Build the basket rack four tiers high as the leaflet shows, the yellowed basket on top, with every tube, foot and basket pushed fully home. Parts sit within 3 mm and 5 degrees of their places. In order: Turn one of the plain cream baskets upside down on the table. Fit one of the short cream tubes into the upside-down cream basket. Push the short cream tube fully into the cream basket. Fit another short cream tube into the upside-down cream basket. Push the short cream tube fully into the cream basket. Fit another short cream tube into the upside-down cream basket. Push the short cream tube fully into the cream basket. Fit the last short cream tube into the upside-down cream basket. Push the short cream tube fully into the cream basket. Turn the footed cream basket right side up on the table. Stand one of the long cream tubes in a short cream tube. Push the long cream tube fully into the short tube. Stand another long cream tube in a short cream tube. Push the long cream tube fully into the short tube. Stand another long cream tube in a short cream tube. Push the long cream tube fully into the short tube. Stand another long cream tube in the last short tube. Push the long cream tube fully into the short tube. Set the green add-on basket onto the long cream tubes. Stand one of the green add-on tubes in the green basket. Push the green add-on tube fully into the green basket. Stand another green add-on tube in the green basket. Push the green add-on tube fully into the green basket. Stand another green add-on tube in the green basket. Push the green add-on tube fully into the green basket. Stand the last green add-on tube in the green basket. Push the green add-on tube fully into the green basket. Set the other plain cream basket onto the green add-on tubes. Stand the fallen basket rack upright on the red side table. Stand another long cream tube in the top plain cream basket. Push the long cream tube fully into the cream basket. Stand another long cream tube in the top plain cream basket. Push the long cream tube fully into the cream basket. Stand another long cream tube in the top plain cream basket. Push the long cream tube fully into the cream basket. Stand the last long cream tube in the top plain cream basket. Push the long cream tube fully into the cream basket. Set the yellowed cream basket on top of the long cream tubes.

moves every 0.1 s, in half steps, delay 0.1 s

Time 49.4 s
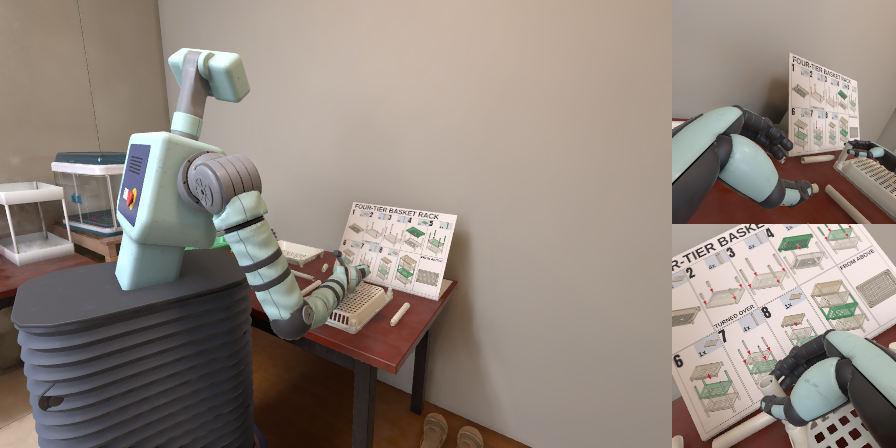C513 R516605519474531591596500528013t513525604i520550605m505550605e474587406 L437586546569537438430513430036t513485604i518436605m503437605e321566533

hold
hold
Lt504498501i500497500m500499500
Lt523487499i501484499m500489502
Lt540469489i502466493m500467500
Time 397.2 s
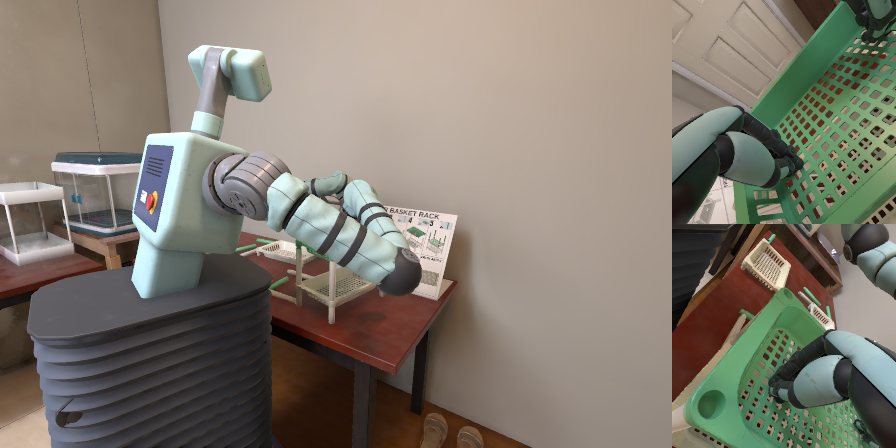C513 R497575477501600500437500578000t513540603i517545605m504537603e525555393 L517575511500600500432500574000t512459602i519463603m504460604e433544545

R502520501 L499522502
R502526501t502518490i501491496m499494496 L501530503
R504530502t501510495i502496499m500498499 L503536503
R504534502t499502498i503501501m499502501 L502542505
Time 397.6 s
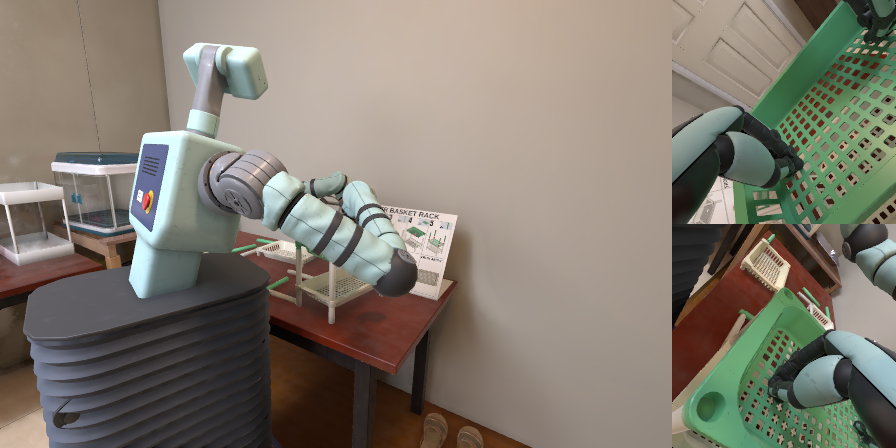C513 R496575477501600501437499578000t514539604i518544604m506537603e524556393 L517575510502600500432501574000t512459602i518463603m504461603e433544544

R506536500t500512494i500497499m498499499 L504546506
R508540501t502522488i499492497m499493496 L507550505
R510540502t503526485i498491495m499491494 L506552507
R508504506499500502500t504525486 L508506506499500502500
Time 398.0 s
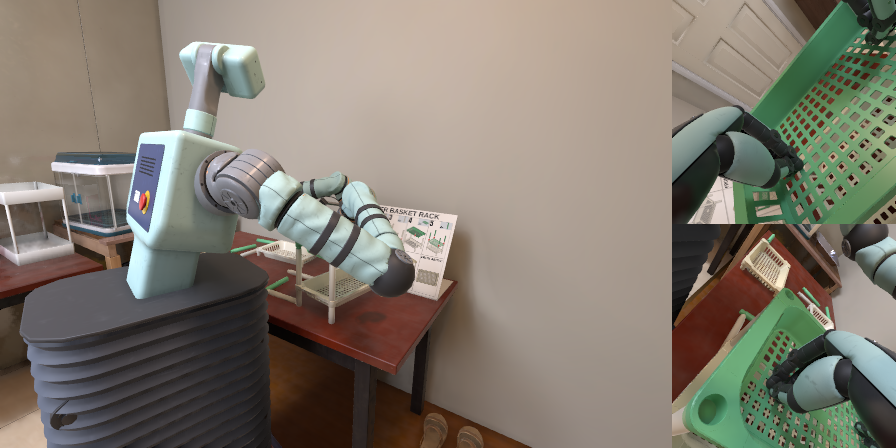C513 R496576477501600501437499578000t513540602i520541603m504537603e524556393 L517576510502600500432501574000t512459602i518464603m504460603e434544543

R507500505 L508498506
Rt502524487i497490496
L494500498
Rt502524487i496489495m498492494
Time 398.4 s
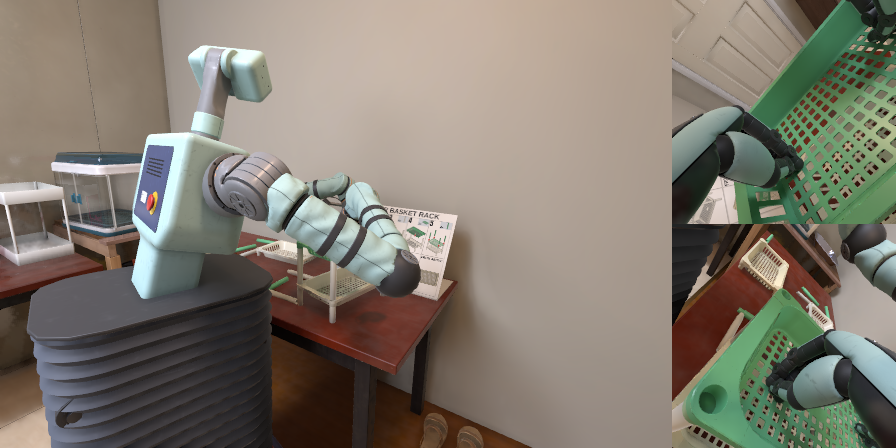C513 R497576478500600501437499578000t514542602i520543604m505537603e525556394 L519576511501600499432501574000t512459602i518463603m504460604e434544544

hold
R495496496498500499500t502522487i497489495m498492495 L493494497
R490484492t501515491i501490496m499495497 L485480494501500503500t502486493i499505498m500507496
R490486494498500499500t499506496i502493498m499499500 L485482494t501494497i501501500m499504499
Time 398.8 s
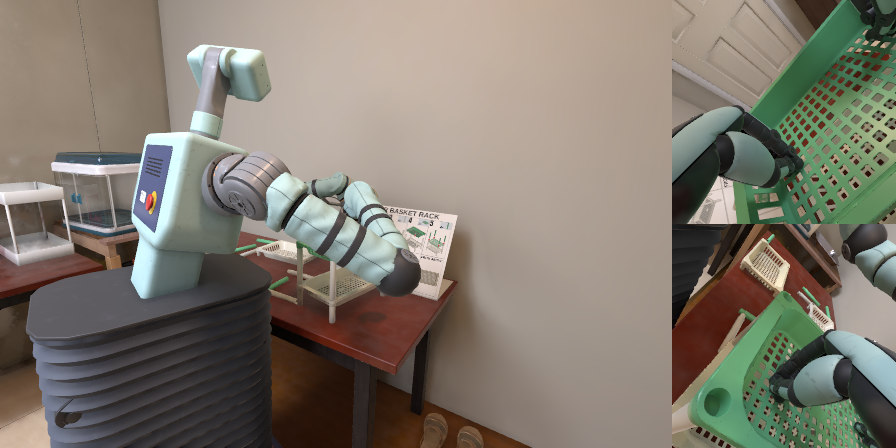C513 R497575477500600501437500578000t514542602i517547606m505537603e525556393 L518575511501600500432501574000t512459602i519463603m504460604e433544544

R495500496t498498499i502498500m499503502 L493498497t499502500i502497501m500500501
R500514500t498496500i500500501 L498514499t498504500i501497501m500499501
R501518503t498497500 L502520501
R501516503 L503518503
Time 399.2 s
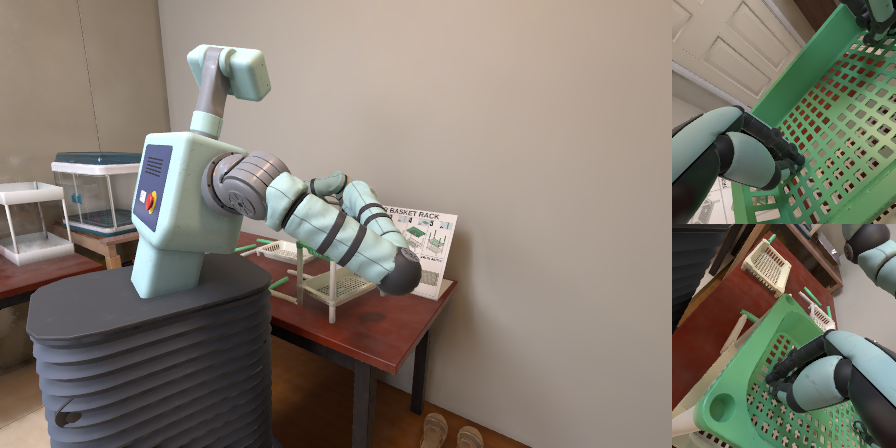C513 R496575477500600500437500578000t514540602i521546606m504538603e525555393 L517575510500600500432500574000t512461602i521460605m504459605e433544545

R502520501i500501500 L501518503i501498501
R504524500i500501500 L501522503t499501500
R506528500 L502526505t499501500
R508530501 L504530506t499501500m500498501
